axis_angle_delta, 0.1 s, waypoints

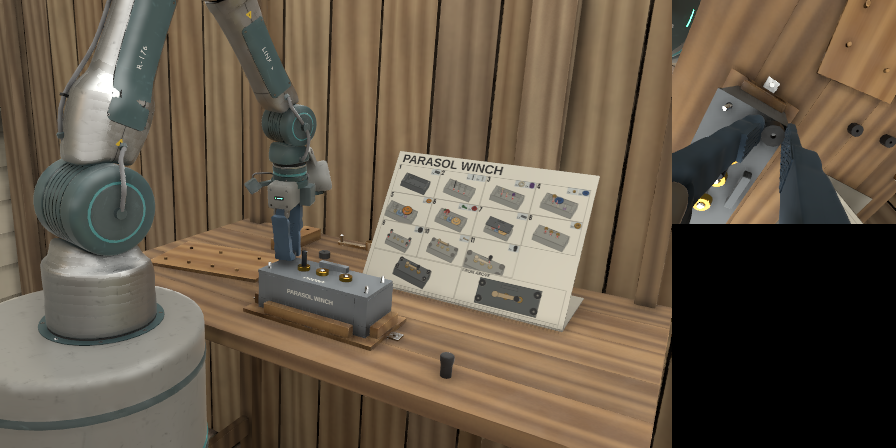R 426 29 98, 8 4 -100, 87 48 9, 26. Base. Camera -322 -802 465, 70 66 -27, 70 -72 4

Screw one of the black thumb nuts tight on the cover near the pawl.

position: 0.1 -0.8 0.0; rotation: 0.00 -0.01 -1.00 39.8; gripper: 2.2
base: 0.0 0.0 0.0
